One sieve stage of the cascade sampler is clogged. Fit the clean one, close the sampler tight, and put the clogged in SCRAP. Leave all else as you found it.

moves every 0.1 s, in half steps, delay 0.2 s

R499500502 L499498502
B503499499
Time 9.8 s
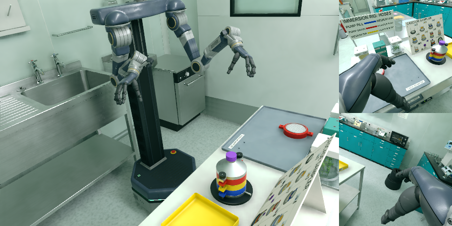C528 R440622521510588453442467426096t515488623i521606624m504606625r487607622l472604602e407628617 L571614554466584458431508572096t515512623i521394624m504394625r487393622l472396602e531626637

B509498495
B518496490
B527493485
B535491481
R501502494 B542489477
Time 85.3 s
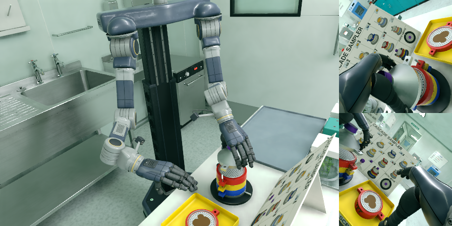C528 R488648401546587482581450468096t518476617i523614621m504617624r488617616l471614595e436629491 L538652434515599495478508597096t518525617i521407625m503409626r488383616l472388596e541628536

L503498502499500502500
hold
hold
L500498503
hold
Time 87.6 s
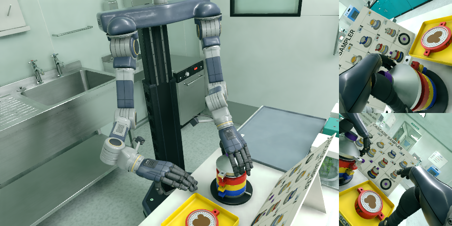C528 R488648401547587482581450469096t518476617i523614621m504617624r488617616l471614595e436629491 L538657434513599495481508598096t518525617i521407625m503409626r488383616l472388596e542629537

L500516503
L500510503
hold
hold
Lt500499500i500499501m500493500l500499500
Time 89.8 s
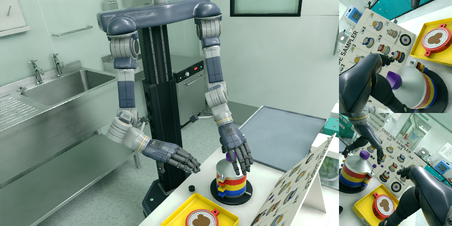C528 R492639422536593495587465465096t518476617i522614621m504617624r488617616l471614595e437632499 L538650435513599494481508598096t518524617i522387621m503384624r488383616l472387596e542628536

R515474561513496509500 L500430510500498500500i500498499
R508486536508498506500 L500444540495492504500l500500501
L498460573488482509500
L497482599483476513500
L497496612479474515500
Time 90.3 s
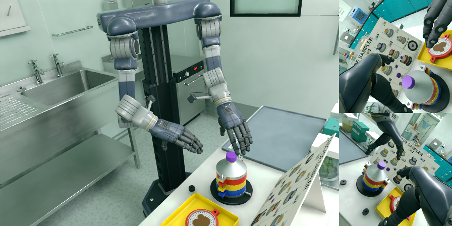C528 R495634435528596505590476463096t518476617i522614621m504617624r488617616l471614595e437633500 L538633442511599491475512596096t518524617i522387621m504383623r488383616l472388597e541629536

R500498503 L496502616481472516500
L494504612481472516500
L496504596483476513500
L497504575488482509500
L498502540495490506500
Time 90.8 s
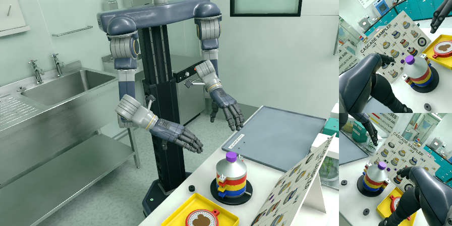C528 R495633435528596506590475463096t518476617i522614621m504617624r488617616l471614595e437633500 L536633471502596474450524583096t518524617i522387621m504383623r488383616l473389597e539636568

hold
L500502503
hold
Lt502500500
Lt501499501i500501500m500501500r500502501
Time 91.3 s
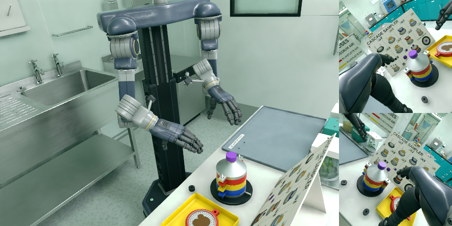C528 R495634435528596506590476464096t518476617i522614621m504617624r488617616l471614595e437633500 L536633476500596472446524580096t518524617i522387621m504383623r488383616l472389597e539636574

R500498503 Lt499496503i501503501m501503501r500522504l500507505
Lt497492505i501505502m502507501r500560491l502537511
Lt496490505i501503502m502508502r502570461l506565493
Lm502507501r503545451l506560461
Lr502515467l504530454
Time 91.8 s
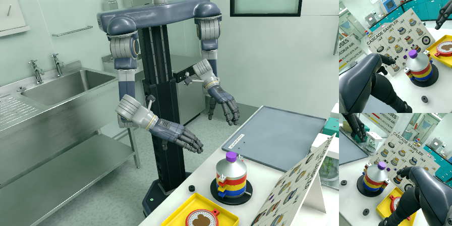C528 R495634435528596505590475463096t518476617i522614621m504617624r488617616l471614595e437633500 L536633476500596472446524580096t516517621i523394624m506390625r488446604l475432607e539636574

Lr501502489
Lt500499500l500499491
Rt501500500 Lr500500498l500499497
Rt501501501i500499500m500499500r500498501 Lr500499495
Rt499504503i500496502m501496501r499481503l501492506
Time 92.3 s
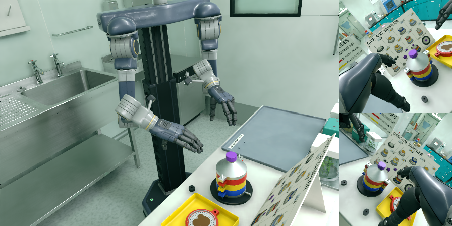C528 R495634435528596505590475464096t518476617i522614621m504617624r488617616l471614595e437633500 L536633476500596472446524581096t515513623i523394624m507394625r490460570l479461560e539636574

Rt498508505i501494503m502493501r500442492l503462512 Lr500500498
Rt497510505i501493503m502492501r502430462l506433494
Rt498508503m502494500r503453452l506439462
Rr502484463l506469457
Rl501495472
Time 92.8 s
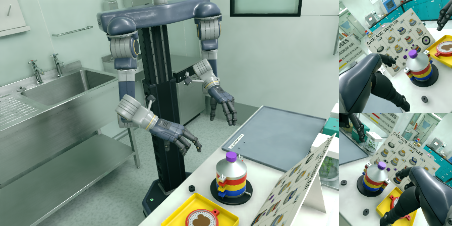C528 R495634435528596505590475463096t515486623i523606624m506607625r490541576l479539577e437633500 L536633476500596472446524581096t515512623i523394624m507394625r490460567l479461560e539636574

hold
Rr500500498
Rl500500498
R500500503t500506501i500496501m500496500 Lt500494502i500504501m500503500
R501516506500500503500t500515501i500486501m500488500 L497516500t500485502i500515501m500511500
R501538508502498504500t500516501i500485501m500487501 L494538498503500502500t500486501i500516501m500512500
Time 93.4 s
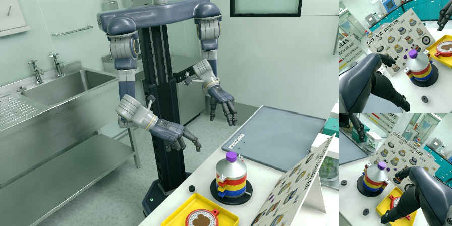C528 R495634435528596505590475464096t515488623i523605624m507606625r490540566l479539560e437633500 L536633476500596472446524581096t515512623i523395624m507394625r490460567l479461560e539636574

R505550511502498504500t500513501i500489500m500487501 L492550497505500504500i500512500m500512500
R505552511501500506500t500513500i500489500m500488500 L492554497505500504500i500512500m500512500
R502554511502500507500t500506500i500490500m500488500 L491556498505500504500i500505500m500512500
R502554511502500507500t500505500i500496500m500495500 L491554498505500504500t500497498i500505500m500505500
R505554511501500506500i500497500m500495500 L492554497505500504500t500490500i500503500m500505500
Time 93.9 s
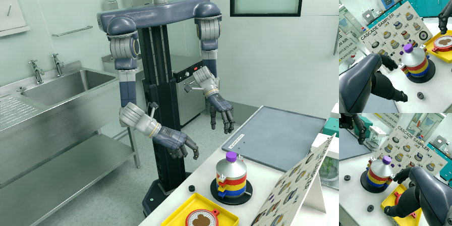C528 R496645437524597507591480464059t515511625i523584626m507586625r490540566l478539559e439634506 L534645475498597475445519581066t515496625i523417625m507413625r490460567l479461560e539636578

R505552511501500506500t500508499i500496499m500497499r500500499 L495554496505500504500i500506500m500505499r500500499l500500499
R506552509502500507500t500499500i500499500m500498500r500500499 L495552496505500504500t500499500i500501500m500502500l501500500
R507550508502500507500t500499500r500499500 L496550495506500505500t500495500i500503500m500503500
R506550505503500510500i500501500r500500501 L498550493506500505500t501477496i499511499m499511498r500500498l500500498
R506548505503500510500 L499548494506500505500t500499500i501500500m500501500r500500501l499500500
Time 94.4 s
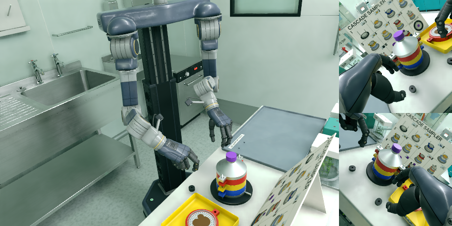C528 R497660439518598510592486463050t515515624i523579625m507580625r490540566l478539559e440635511 L532660474495598481445513582053t515489625i523421625m507420625r490460566l479461559e538636579

R508546503503500510500 L499546494508500506500t499506500i501495500m500496501r500500501l500500501
R509546504503500510500 L500546493508500506500
R509544502503502510500 L502544494508500506500
R507538500503502510500 L502540494508500506500t500501500
R504524501 L502524497
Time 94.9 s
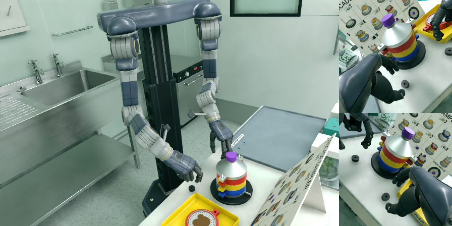C528 R499674440509599513593496463051t515514624i523580625m507580625r490540567l478539559e440635510 L532674471489599488444504583050t515486624i524421625m506421625r490460566l479461560e538636576

L500508500
hold
hold
R500512503t500503500i500498500m500497500 L500510503t500497500i500502500m500503500
R500526503t500511500i500490500m500489500 L500524503t500489500i500511500m500511500
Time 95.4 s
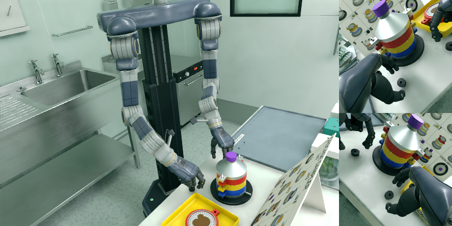C528 R499678440506599514593500463051t515514624i523580625m507580625r490540567l478539559e440635509 L532678471487599491444500583050t515486624i524421625m506421625r490460566l479461560e538636575

R500528503t500512500i500488500m500488500 L500530503t500488500i500512500m500512500
R499524502t500511500i500488500m500488500 L499526502t500489500i500512500m500511500
R499520502t500504500i500496500m500494500 L499518502t500495500i500505500
R500512503t500504500i500496500m500497500 L499512502t500497500i500504500
R500504503t500503499i500498500m500497499r500500499 Lt500501500i500501500
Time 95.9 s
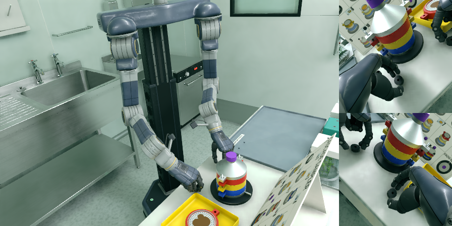C528 R499685440506599515593500463024t515527625i523566625m507566626r490540567l478539559e440635510 L532685471487599491444500583024t515473624i524434625m506434626r490460566l479461560e538636576

Rt501515495i499493498m499493497r500500497l501500498 Lt501491498i499505499m500505498r500500499l500500499
Rt502523491i499488496m499488495 Lt502480494i498510497m499510496r500500497l500500497
R499502502t502521493r500500497l501501497 Lt503473490i498514495m499514494l501500497
Ri498488496r500500497 Lt502482494i499510497m500509497r500500497
R499500502r500500497l501500498 L500498503t501489497i499507498m500506498r500500497l501499497
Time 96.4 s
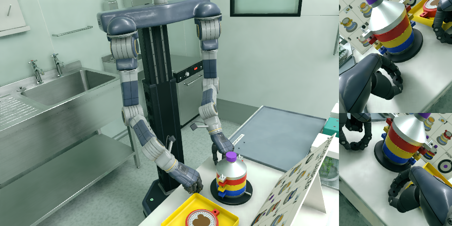C528 R499686440506599514593499462016t515532623i524564625m506562624r490540564l479539557e440635510 L532686471487599491444501583017t515470624i524437625m506438624r490460564l479461558e538636576

R499488502t502517494i498490497m500492497r500500497l500500498 L500488503t500491498i498505499m500504499r500500497
R499472502t501515495i499492497m500494498r500500497l500500498 L499474502t500494498i499504499m500503499r500500497l500500498
R499444502500498500500t501508498i500495499m500497500l500500498 L499452502500498500500t500496499i499503499m500502499r500500497l500500498
R500422503500494500500r500501497l500501498 L499432502502496501500t500497499i500502499m500501499r500499498
R500406503500494500500t500507498m500496499l500501498 L499414502500494500500t500498500m500501500l500499499
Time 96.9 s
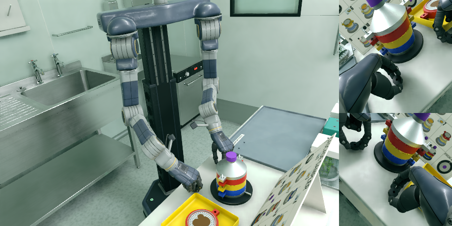C528 R499682440506599514593500463017t515531624i523564625m506561624r490540559l479540554e440635509 L532682471488599491444500583018t515471624i524437625m506438625r491460560l479460554e538636575

R503398500500494500500 L500404500500494500500t500496499i499503499r499498500l500499500
R513398492502494501500t500507499i499496499m500497499r500501499l500501499e493484442 L505402496500494500500t500491498i499504499m500504499r499498500
R529406484502492501500t501506499 L511406485500492500500t501489497i499505499r499499499l500499499
R551432471500492500500t501504499i499498499m500499499r499502499 L526424465500492500500i499506499m500505498r500499498
R577460460501492498500t501502499i500499499m500500499r499501501l500500501 L543446445502492501500t501491498
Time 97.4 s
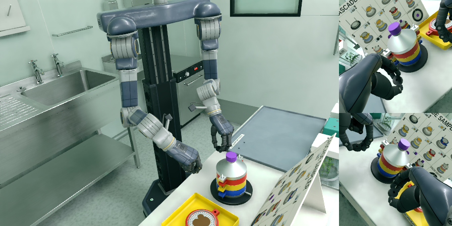C528 R501656439505599514595500468018t515530624i524564625m506562625r490541557l478541551e439632497 L533658470488599490439501579018t514471624i524437625m506438625r490458558l479459553e539636567

R587482452500492500500i500499500r500500502l501499502 L555472436502492501500t501494499i499505499m500504499l500500499
R584494453500494500500t500504499i500498499m500498499r500499503l501499502 L556492434500494500500t500497499i500503499m500502499
R570500462498496499500t500509498i499495499m500496499 L545500446498496499500t500497499i500502499r500500501l500501501
R552500473498498499500t501516496i499491498m499493498r500501500 L533500462498496499500r500501502l501501502
R525500489t502521493i499489497m499491496r500501498l500501499 L516498482m500501500r500501503l501501503
